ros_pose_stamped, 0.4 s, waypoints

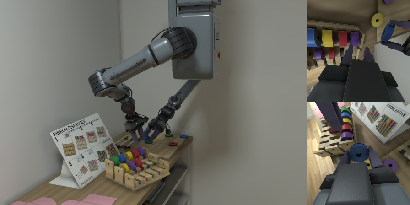R 316 -188 131, 40 72 -56, 88 -48 0, 57. L 320 -67 158, -15 -27 -95, -45 -83 31, 36. Base. Camera -230 1409 677, 29 -94 -20, -96 -29 -3
right_pose: {position: {x: 0.3156, y: -0.1876, z: 0.1311}, orientation: {x: -0.761, y: -0.450, z: -0.403, w: 0.237}}
right_gripper: {position: 0.0569}
left_pose: {position: {x: 0.3203, y: -0.0666, z: 0.1584}, orientation: {x: 0.957, y: -0.244, z: -0.041, w: 0.152}}
left_gripper: {position: 0.0357}
base: {forward: 0.0000, left: 0.0000, turn_left: 0.000}

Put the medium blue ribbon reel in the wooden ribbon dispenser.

right_pose: {position: {x: 0.3201, y: -0.1792, z: 0.1336}, orientation: {x: -0.751, y: -0.444, z: -0.421, w: 0.249}}
right_gripper: {position: 0.0469}
left_pose: {position: {x: 0.3368, y: -0.1370, z: 0.1785}, orientation: {x: 0.935, y: -0.243, z: -0.067, w: 0.250}}
base: {forward: 0.0000, left: 0.0001, turn_left: 0.000}
